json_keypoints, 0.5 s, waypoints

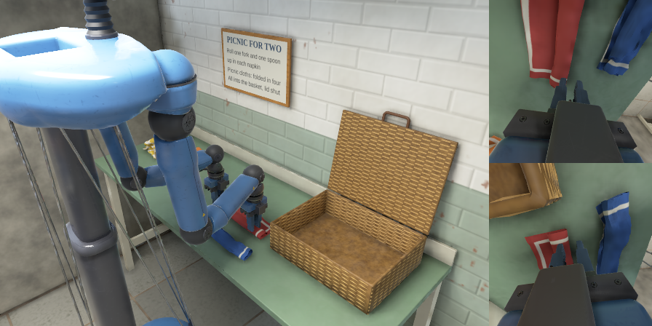R 427 -120 879, 0 1 -100, -100 0 0, 24. L 428 108 880, 0 0 -100, -100 -1 0, 18. Base. Camera -353 -995 1772, 57 67 -47, 75 -66 -3
{"right": {"points": [426.8, -121.2, 999.0, 448.7, -120.0, 878.9, 404.5, -120.0, 879.0]}, "left": {"points": [428.2, 108.0, 999.7, 408.8, 107.4, 879.7, 447.0, 107.8, 879.6]}, "base": [0.0, 0.0, 0.000]}

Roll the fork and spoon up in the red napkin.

{"right": {"points": [426.2, -120.3, 999.3, 445.4, -120.3, 879.3, 407.2, -120.3, 879.2]}, "left": {"points": [428.6, 108.0, 999.5, 409.2, 107.4, 879.6, 447.4, 107.9, 879.5]}, "base": [0.0, -0.1, 0.000]}
